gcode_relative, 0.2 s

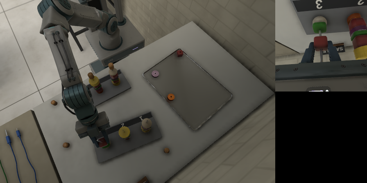R 683 -313 96, 59 -10 -80, 16 99 0, 30. Base. Camera 804 -213 712, -35 20 -92, 51 86 -1

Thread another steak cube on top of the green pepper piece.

G91 G1 X-0.2 Y-0.1 Z-19.6 A0.0 B0.0 C0.0 S29.7
